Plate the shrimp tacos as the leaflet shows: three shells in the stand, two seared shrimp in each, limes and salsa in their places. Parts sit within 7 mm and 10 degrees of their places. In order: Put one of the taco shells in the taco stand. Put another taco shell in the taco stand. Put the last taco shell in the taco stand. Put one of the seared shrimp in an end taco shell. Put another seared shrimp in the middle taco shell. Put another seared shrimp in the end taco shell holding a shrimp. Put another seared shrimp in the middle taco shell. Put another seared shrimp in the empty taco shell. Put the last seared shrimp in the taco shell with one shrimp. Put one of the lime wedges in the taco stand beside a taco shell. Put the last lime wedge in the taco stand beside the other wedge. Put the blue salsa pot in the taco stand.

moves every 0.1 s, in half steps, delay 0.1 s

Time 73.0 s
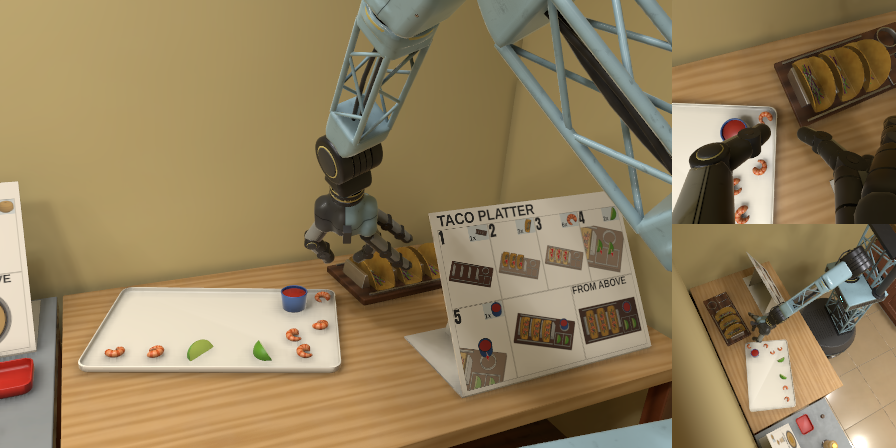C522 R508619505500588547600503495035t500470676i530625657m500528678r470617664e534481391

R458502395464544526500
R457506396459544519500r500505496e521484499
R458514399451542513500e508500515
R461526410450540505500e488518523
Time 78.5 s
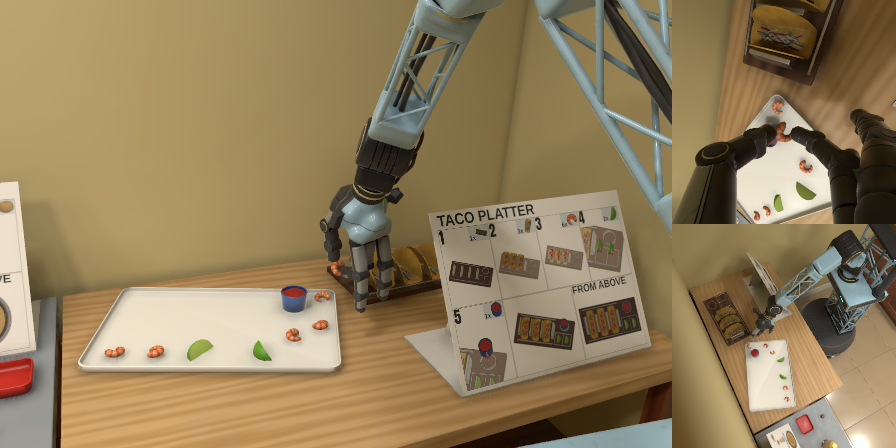C522 R513621511479590538558543430018t500478675i530595676m500519677r470597675e551478407

R594500592495516497500
R596500588484516492500
R597498587472516488500
R594498583463516485500
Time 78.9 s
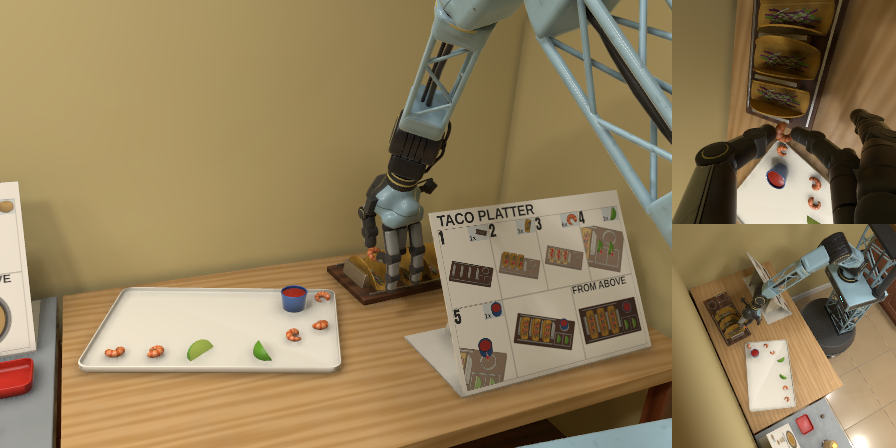C522 R530621527485592535551538423018t500478675i530595676m500519677r470595676e551483414

R593500580461516484500
R593504578462514487500
R589510576467512490500
R575514564477508492500
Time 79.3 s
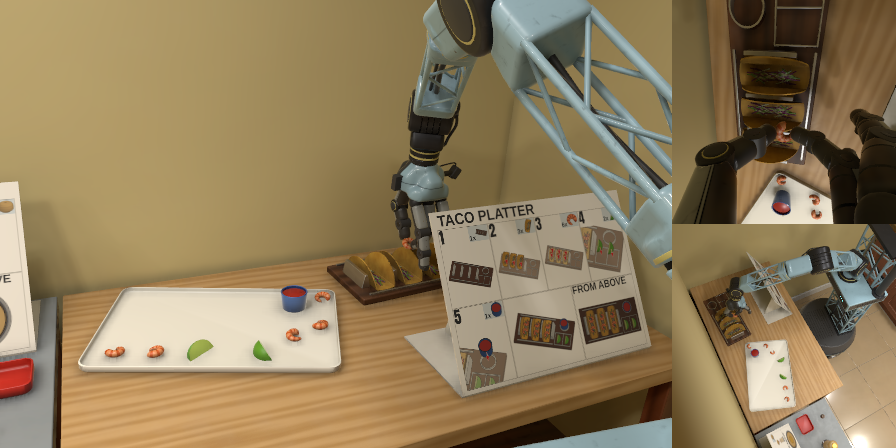C522 R549621543497599511544511411018t500478675i530595676m500519677r470595676e549501432

R551518545488504496500
R526512523
R511508510
R503502504
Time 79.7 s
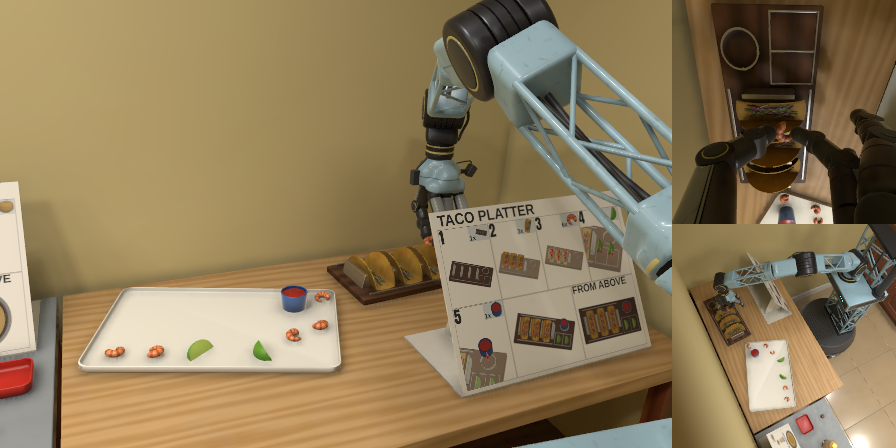C522 R561624552500600500541499409018t500478675i530595676m500519677r470595676e555514445

hold
hold
hold
hold
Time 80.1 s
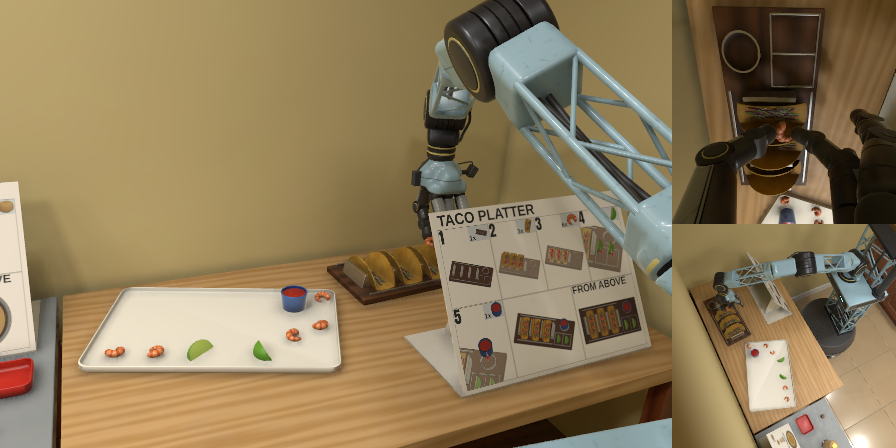C522 R561624553500600500541500409018t500478675i530595676m500519677r470595676e555513445

R501512503500498500500
R503528504499496502500
R503548504499494502500
R504556502
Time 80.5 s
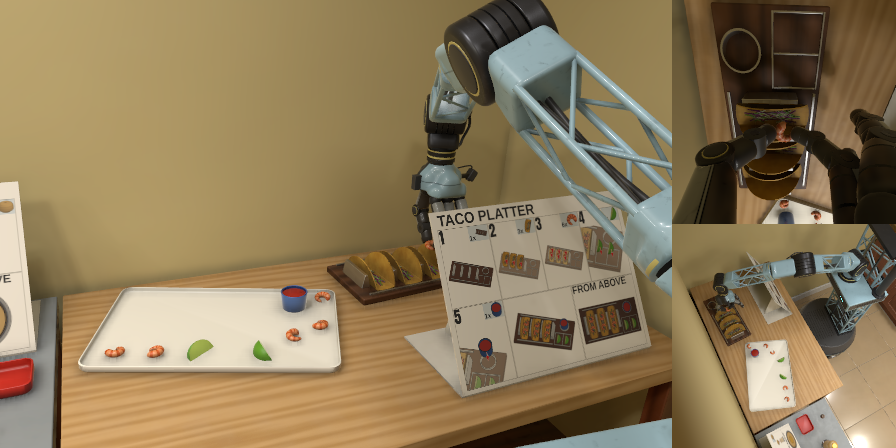C522 R561628553500600500543500410018t500478675i530595676m500519677r470595676e556515446

R500550500
R500534500
R500522500
R500516500t500503500m500494498r500499501
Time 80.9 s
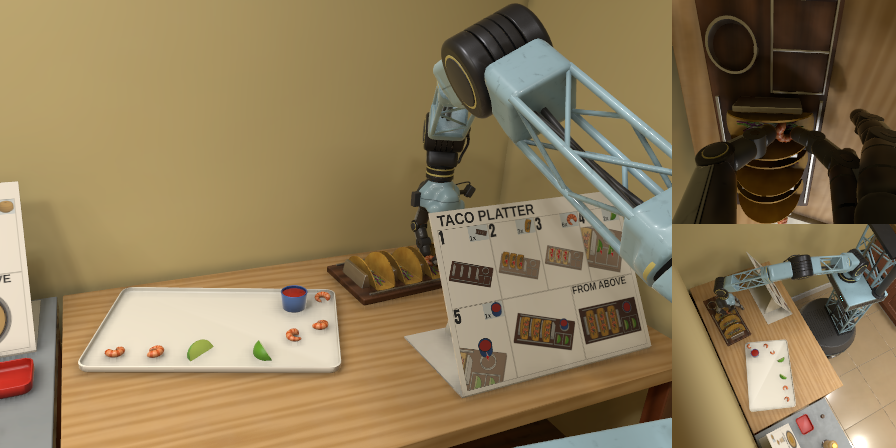C522 R561637553500600500544500410018t500478675i530595676m500519677r470595676e556519448

R500510500t500501500m500498499r500500501
Rt500499500m500501500r500500499
Rr500500499
Rt500499500m500501500
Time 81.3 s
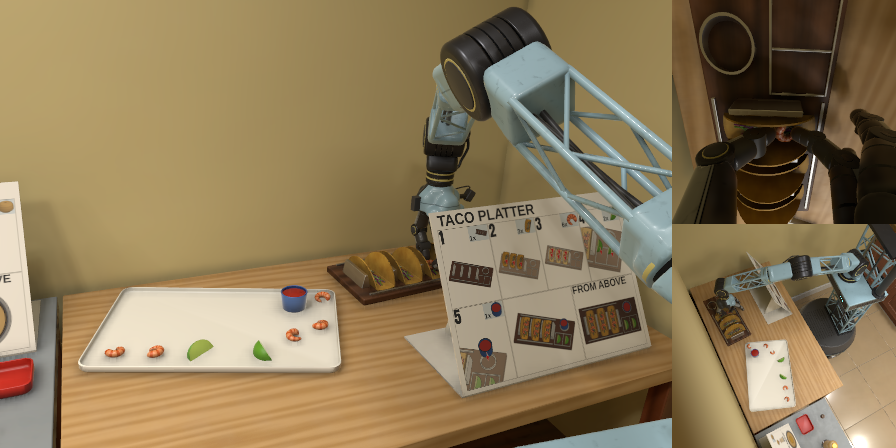C522 R561638553500600500544500410020t500477675i530595676m500520677r470595676e556520449

Rt500498500i500505497m500503500r500506498
Ri500516491r500513493
R500500500i500517491r500520489
Rt500498500i500516490m500502500r500516490
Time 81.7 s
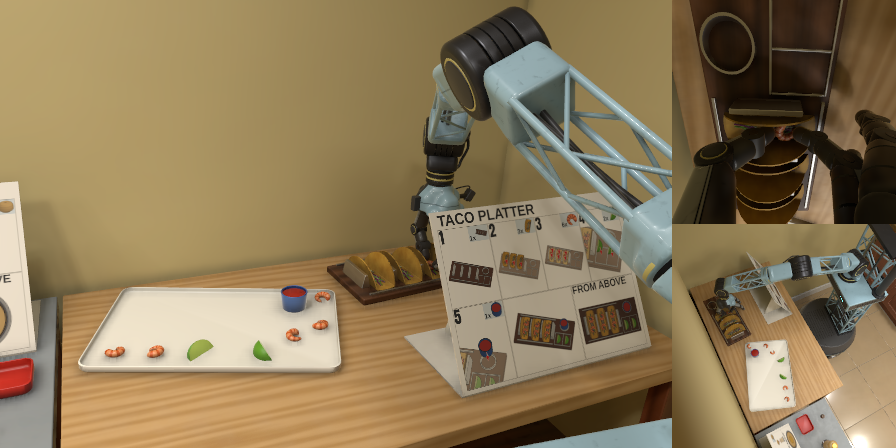C522 R561638553500600500544500410024t500475675i530604671m500522677r470603672e556520449

Ri500514490r500516489
Ri500512491r500510492
Ri500509493r500508494
R500490500
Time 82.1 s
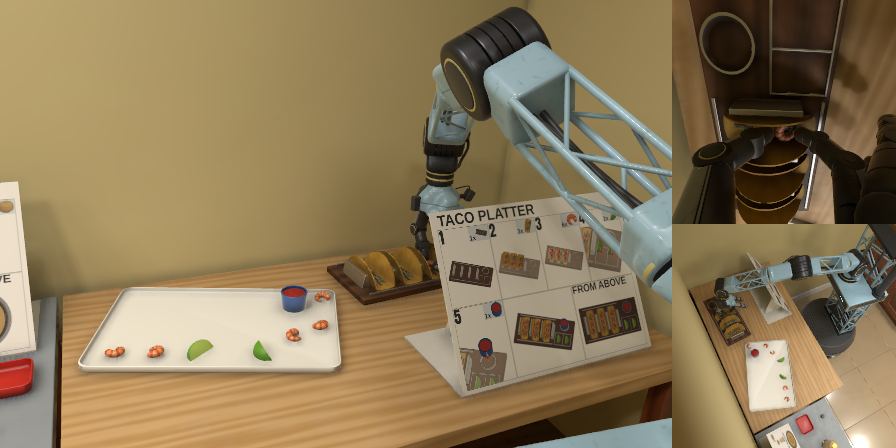C522 R561638553500600500544500410026t500474675i530622659m500524678r470622659e556520449

R500472500
R498444499t500496501m500504501
R495414497i500501499
R477398497506498501500
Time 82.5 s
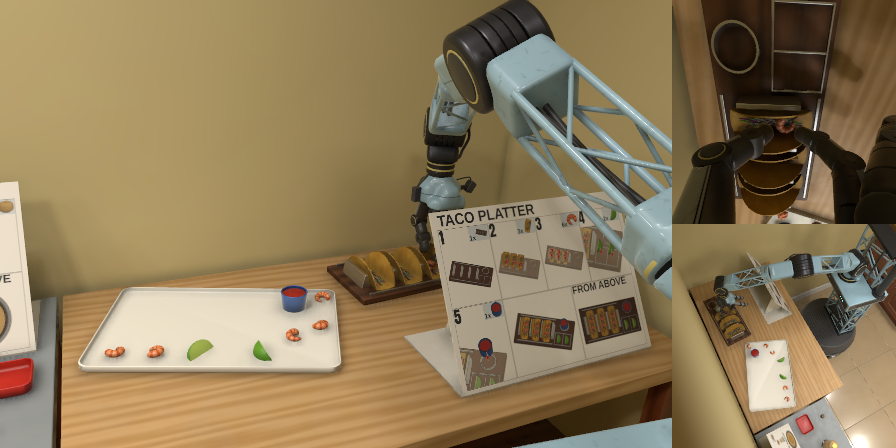C522 R561631553499600500544500410030t500473676i530624658m500525678r470625657e556518447

R446402495516496504500t500498500m500502500
R415424494528494508500
R392450495539492511500i500502498
R381470499544490514500
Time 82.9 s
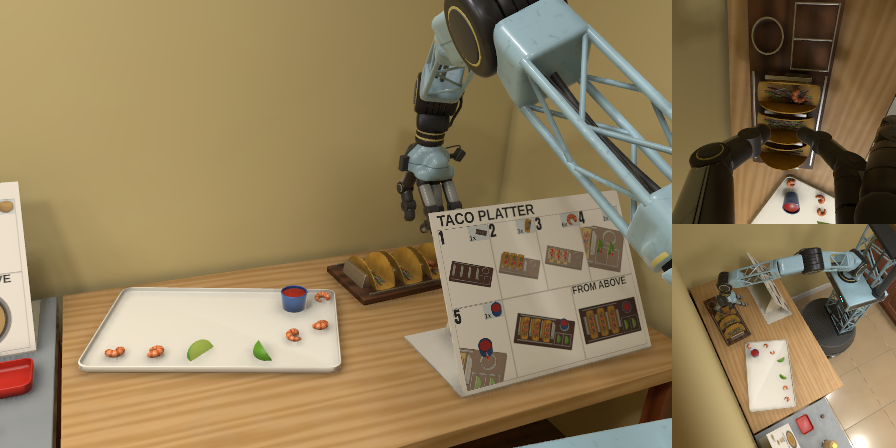C522 R549614553495599513546514413035t500470676i530623658m500528678r470625657e553505438

R376484500548490516500
R375494502547490518500
R374500500544490519500
R374502495538488518500
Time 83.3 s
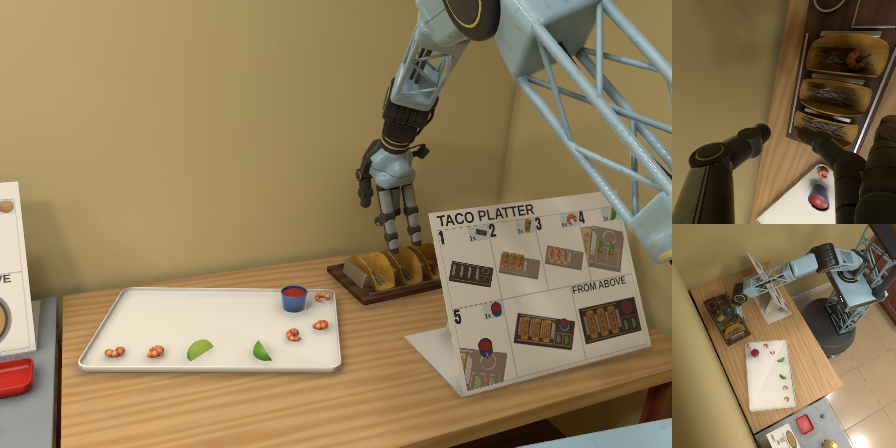C522 R521610554481587546549549427035t500470676i530623659m500528678r470624657e548492423

R371502492527488514500
R371502484516488508500
R371502475506488505500
R378502457501488503500
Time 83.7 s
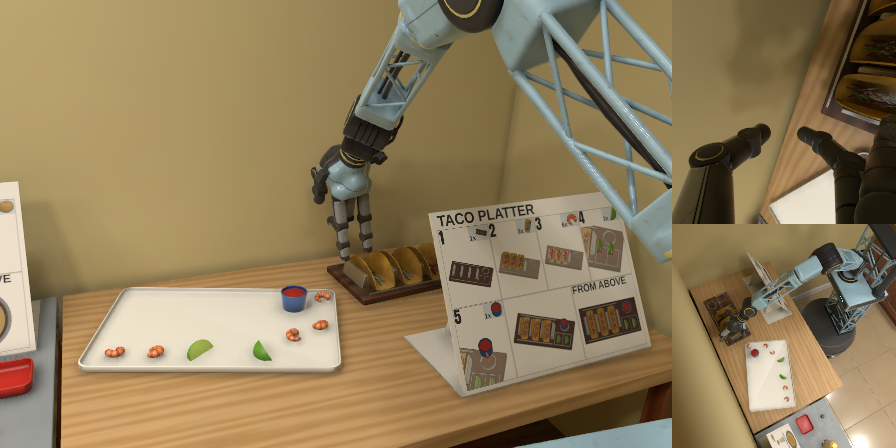C522 R498610552472579554550560438035t500470676i530623659m500528678r470624657e546492421

R389500440498488504500
R408500416496488500500
R432502397491488495500
R459506384481488488500
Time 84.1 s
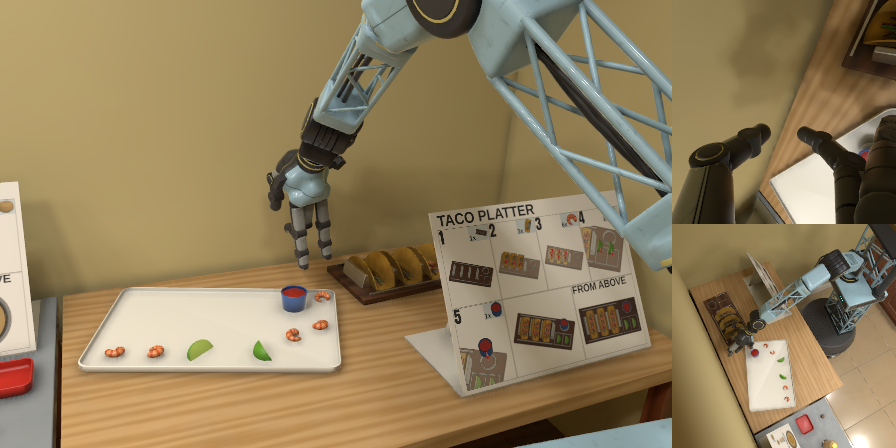C522 R476611535468581549556558441035t500470676i530623659m500528678r470624657e536492411

R482512378470490480500
R504518380463490472500
R519526381460490468500
R533532389459490467500
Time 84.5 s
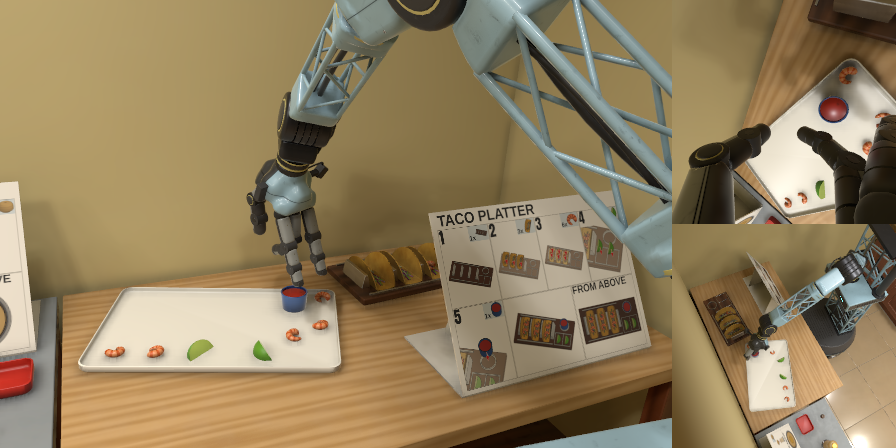C522 R474614514477592531566539436035t500470676i530623659m500528678r470624657e529490402

R542538393459490467500
R547544401464492470500
R550552409472494476500
R544552428481496484500
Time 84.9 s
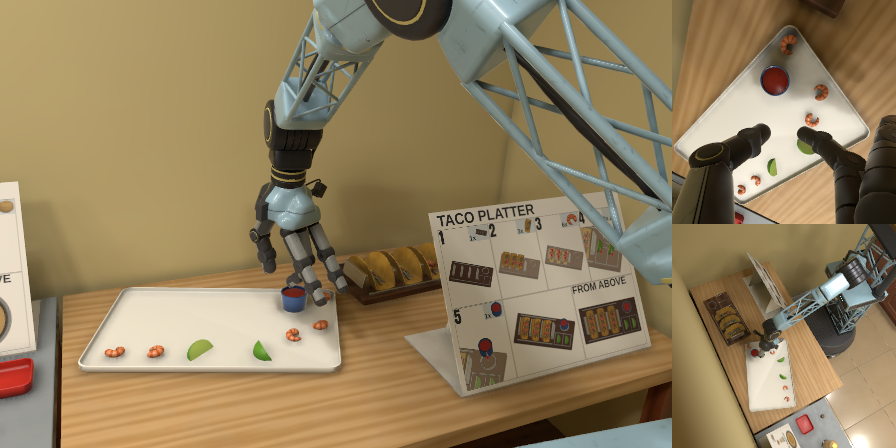C522 R482622492495600507575508434035t500470676i530623659m500528678r470624657e524492397

R533544454489498492500
R518530478
R509516491496500498500
hold
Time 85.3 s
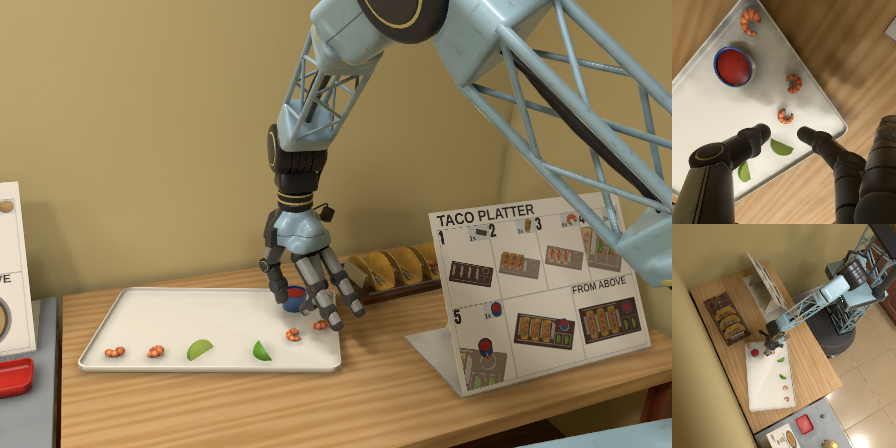C522 R488630483500600500576501435035t500470676i530623659m500528678r470624657e523493396

R502500501
R502500501
hold
hold
R500510500
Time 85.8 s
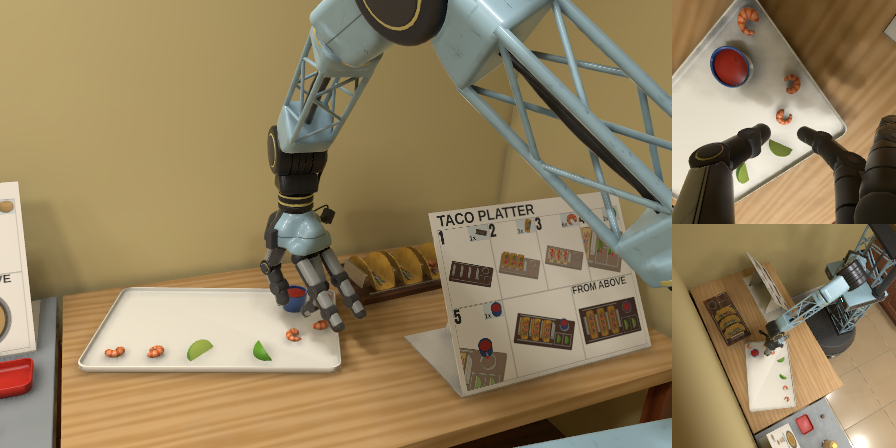C522 R488630483500600500576500435035t500470676i530623659m500528678r470624657e523493396

R503524499500498500500
R503544499
R502554501502498501500
R500550500
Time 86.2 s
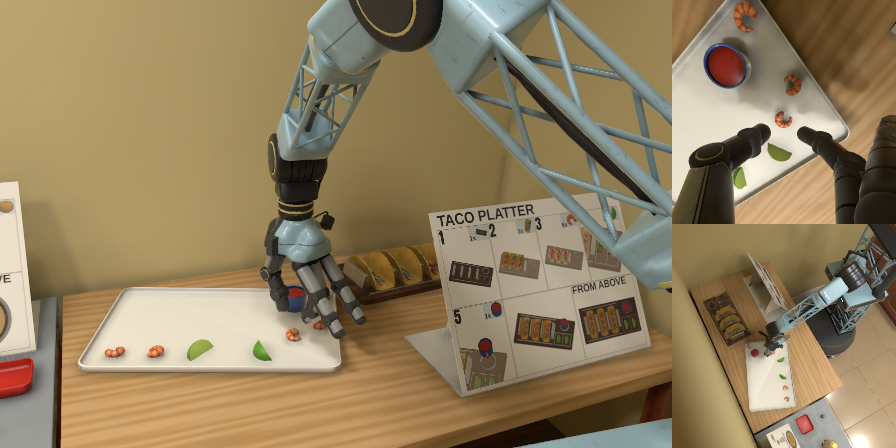C522 R488634483500600500577500436035t500470676i530623659m500528678r470624657e522495397

R501538498
R501524498
R503518499
R500510500
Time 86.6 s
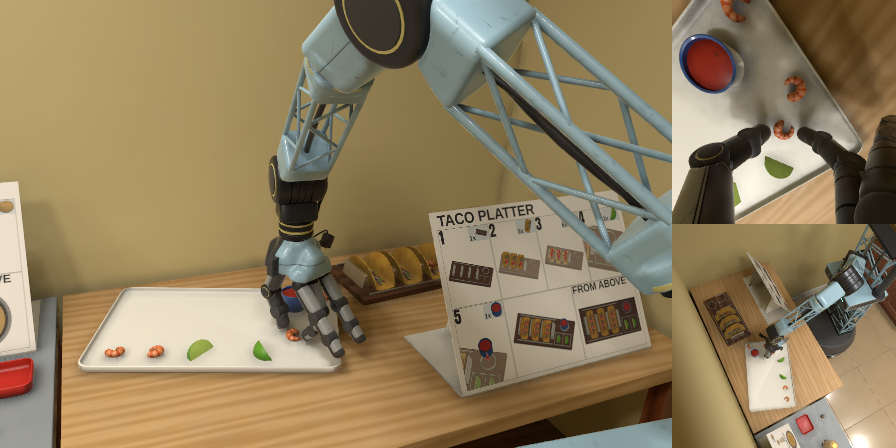C522 R488643483500600500577500436035t500470676i530623659m500528678r470624657e520500400

hold
Rt500503500i500502498m500496500
Rt500507500m500493500
Rt500510500m500489500
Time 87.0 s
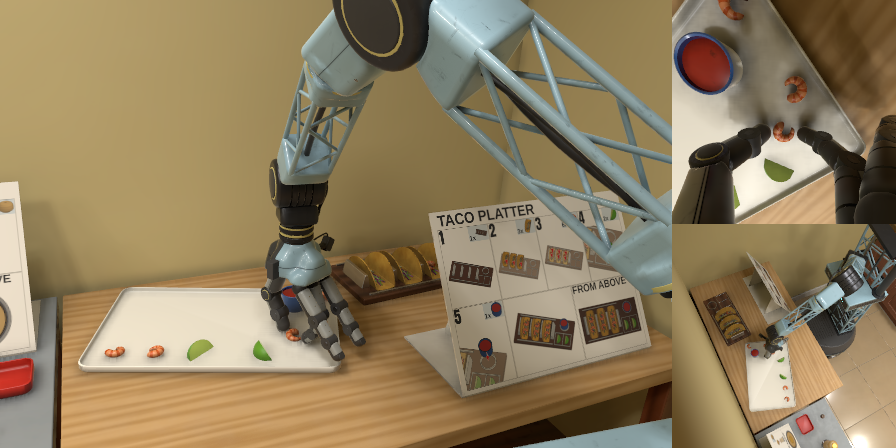C522 R488644483500600501577501436033t500471676i530622659m500527678r470624657e520500400

Rt500502499m500497499
Rt500505499i500499500m500493498r500497502
Rt500504498i500496503r500494505
Rt500505499i500495504r500492506
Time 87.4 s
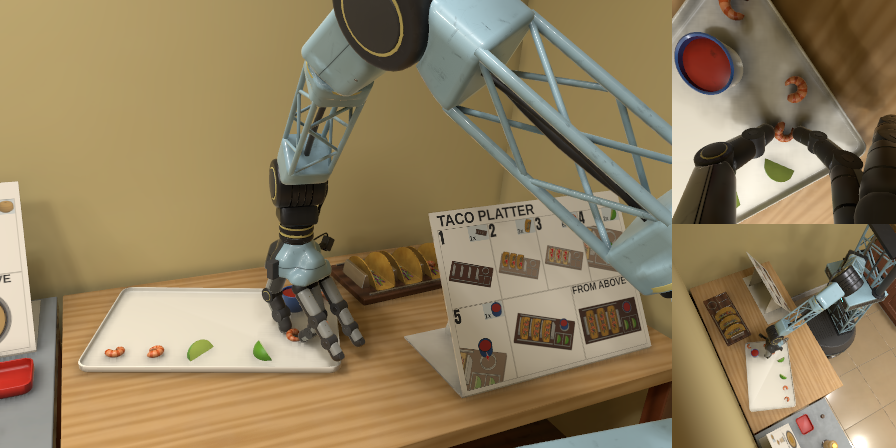C522 R488644483500600501577501436023t500475675i530621660m500521678r470624658e520500400

Ri500497502m500495498r500492506
Ri500499500r500492506
Ri500501499r500492505
Ri500503498r500492505
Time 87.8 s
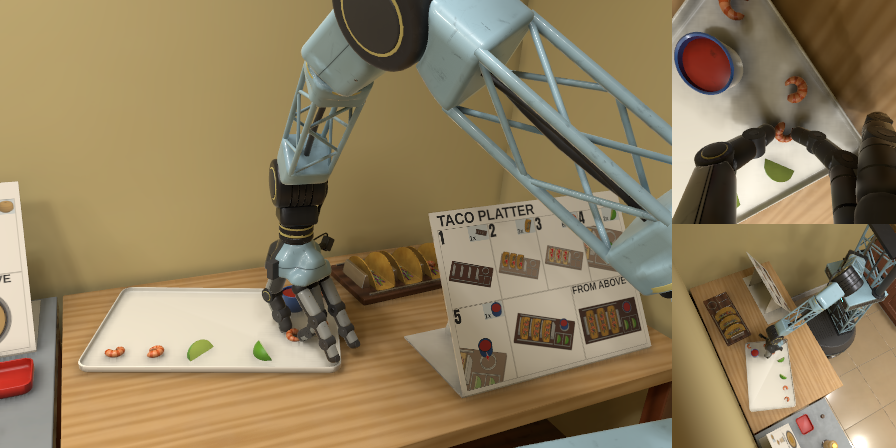C522 R488644483500600501577501436020t500476675i530610669m500519677r470614665e520500400

Ri500504497m500495499r500492505
Rt500505499i500502499m500494499r500493504
R500500500i500498501r500492504
R500496500i500496503r500492504
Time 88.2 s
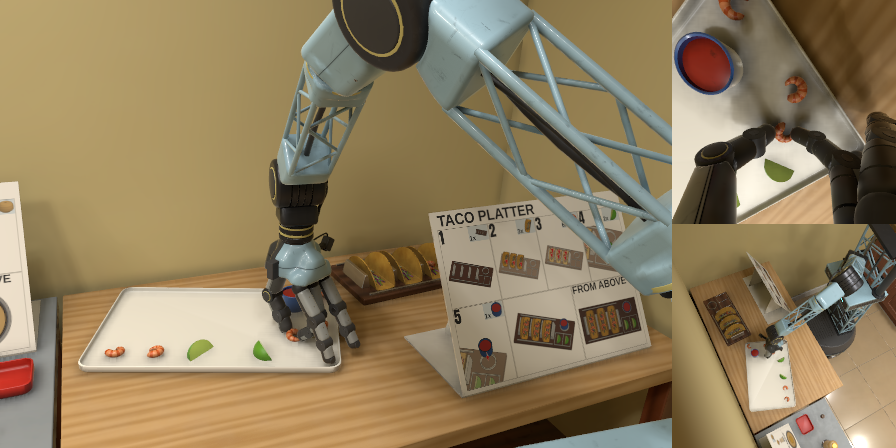C522 R488644483500600500577501436019t500477675i530612668m500519677r470605671e520500400

R500492500t500506498i500495503m500493498r500493503
R500478500t500504499i500497502m500494498r500498501
R497462505t500505499i500500499m500492498
R484442521504500505500i500498501m500492497r500500501
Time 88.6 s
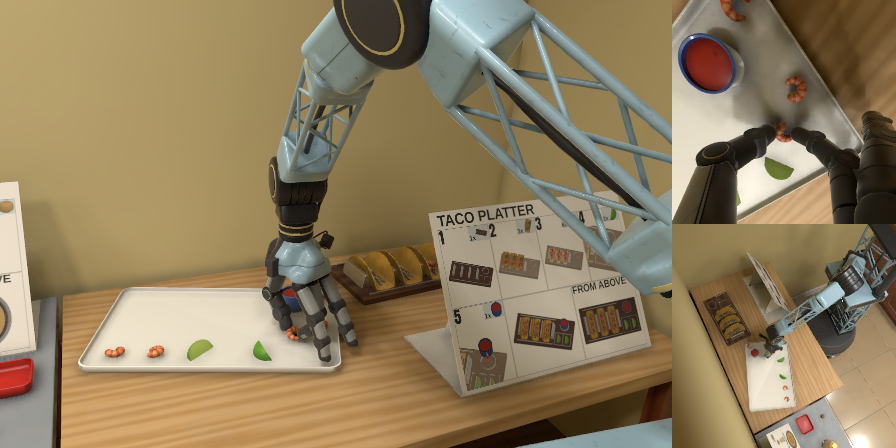C522 R488642483500600500577500436018t500478675i530607671m500519677r470597675e520499399

R472428542513500509500i500497502m500491497r500498501
R460424563524500519500i500493504
R456432576532498526500i500495502
R454444589538500531500
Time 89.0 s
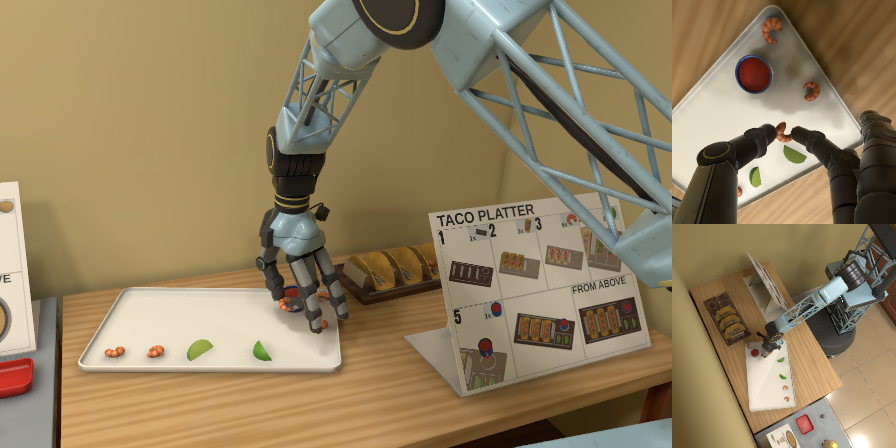C522 R483629491493599509577511437018t500478676i530604672m500519678r470596676e523493397

R455454594541500530500i500497501r500499500
R461464601542500531500i500495502
R467470607542500528500
R481476614535502523500
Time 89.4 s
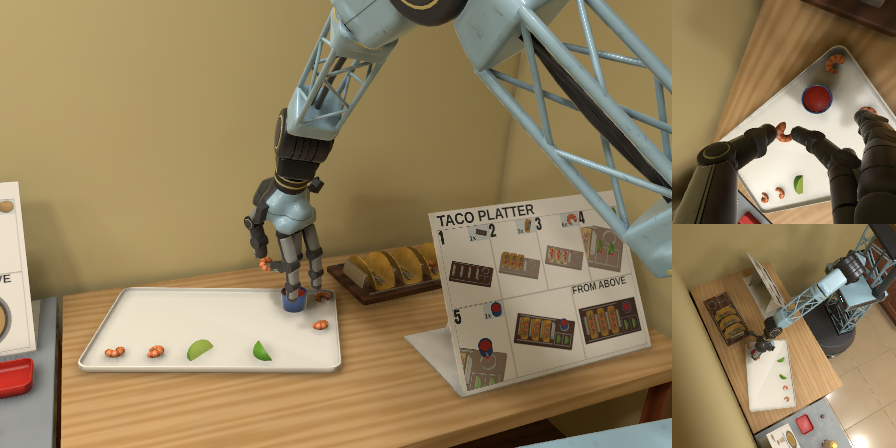C522 R472618512472589537571545446018t500478676i530597675m500519678r470594676e532489403

R493480618526502516500
R517490619515506510500
R543496613506512505500
R574498591502518505500
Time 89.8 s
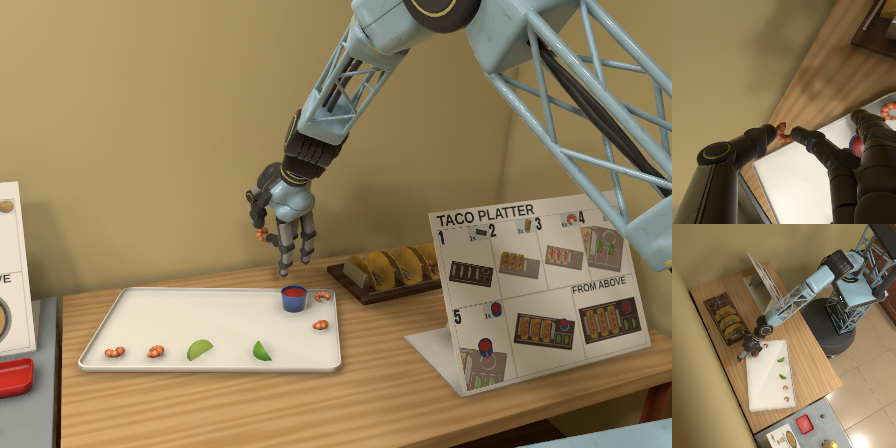C522 R472614536466580550565558451018t500478676i530596676m500519678r470594676e536495416

R598498567498520504500e539502538
R617500543492522503500e539490525
R621500527485522499500e523492512
R619500510472522492500
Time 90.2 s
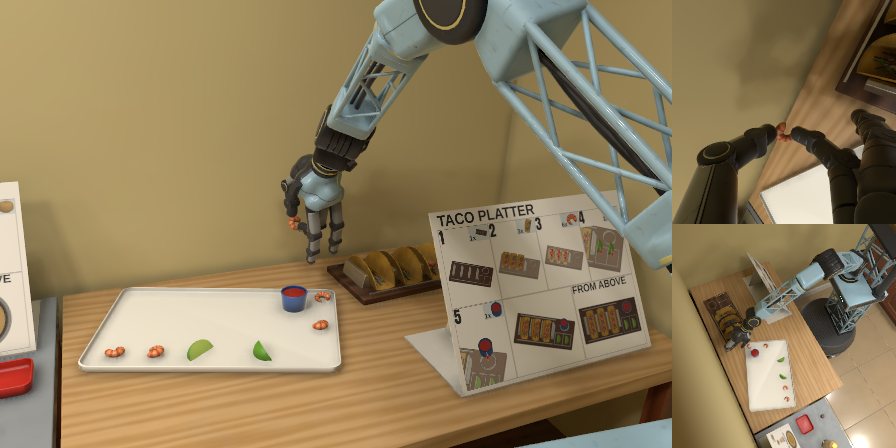C522 R489614548471580552557558442018t500478676i530596676m500519678r470594676e541495420

R618500503462522487500
R619500497455524483500
R616504493451524481500
R616510490449524480500
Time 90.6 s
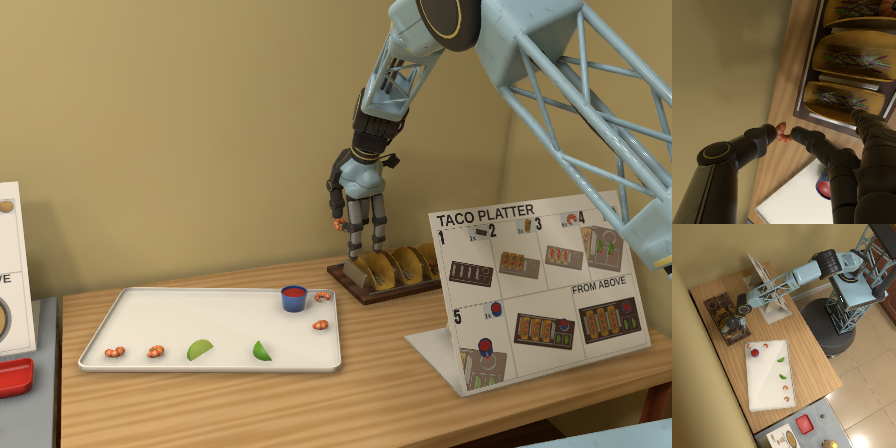C522 R513615549483592536550539423018t500478676i530595676m500519678r470594676e541497423

R614518489451522481500
R608526491461520484500
R597532492472516490500
R566536494483508493500
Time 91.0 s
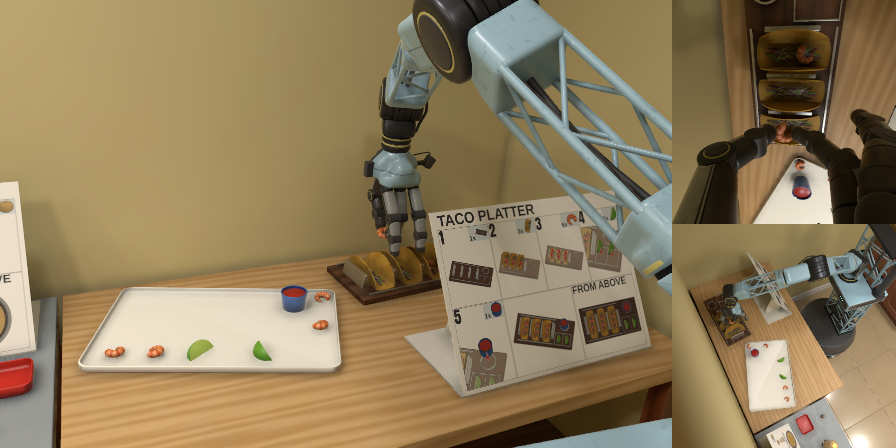C522 R536618546497600507539508408018t500478676i530595676m500519678r470594676e544507433

R535534498
R510522498
hold
R501502498500502500500
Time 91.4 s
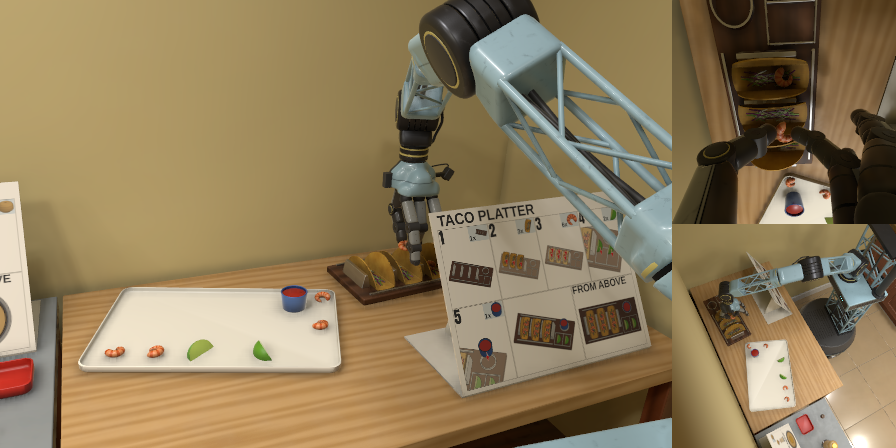C522 R545624545500600500536500407018t500478676i530595676m500519678r470594676e546511438

hold
hold
hold
R502512501500496500500i500499501m500490496
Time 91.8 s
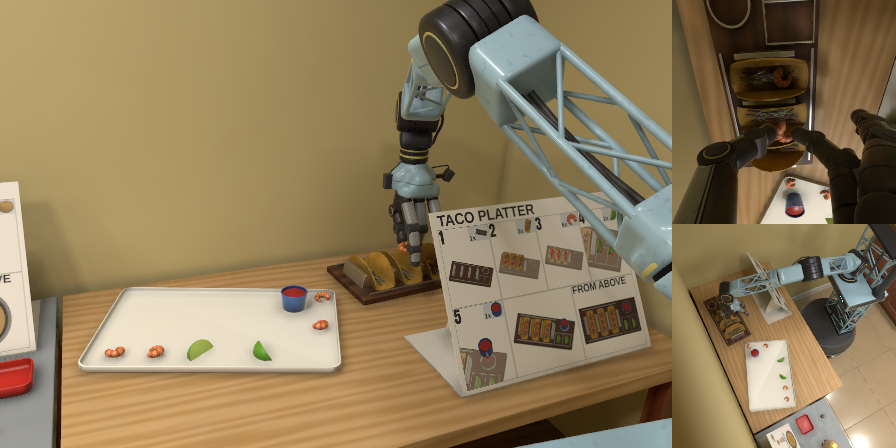C522 R545624545500600500535500406018t500478676i530595676m500519678r470594676e546512438

R501528503500494500500
R502546501500494500500
R502554501500496500500
R503548499
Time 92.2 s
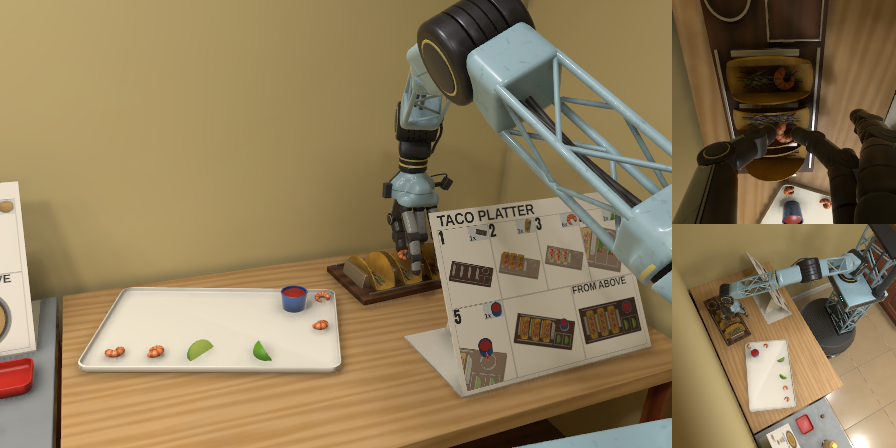C522 R546632545500600500539500408018t500478676i530595677m500519678r470594676e546515440

R502536501
R500524500
R500516500t500503499m500493497
R500510500t500501500m500497499
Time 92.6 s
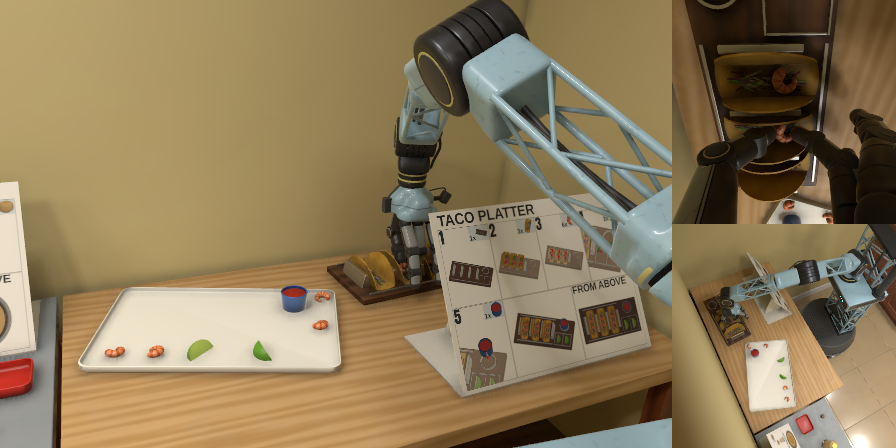C522 R546638546500600500539500408018t500478676i530595677m500519678r470594676e546518442

Rt500499500m500501500
hold
Rt500499500m500501500
Rt500499500m500501500
